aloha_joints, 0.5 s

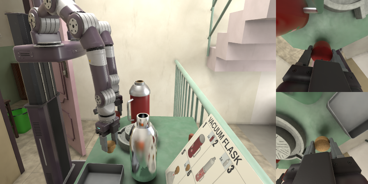R joints 34 68 44 58 3 10 -3, 360 -391 78, 0 1 -100, -57 -82 -1, 50. L joints -46 87 9 75 -2 10 2, 329 -89 66, -1 2 -100, -72 -70 -1, 64. Torso joints 933. Base. Camera 520 -1014 539, -5 94 -33, 100 4 -2
[-0.803, 1.523, 0.154, 1.310, -0.032, 0.171, 0.035, 0.68, 0.598, 1.187, 0.770, 1.016, 0.059, 0.175, -0.051, 0.53, 0.933, 0.000, 0.000, 0.000]

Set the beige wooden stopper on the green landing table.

[-0.818, 1.679, 0.121, 1.146, -0.002, 0.207, 0.003, 0.57, 0.618, 1.371, 0.705, 0.883, -0.012, 0.176, 0.025, 0.43, 0.933, 0.000, 0.000, 0.000]
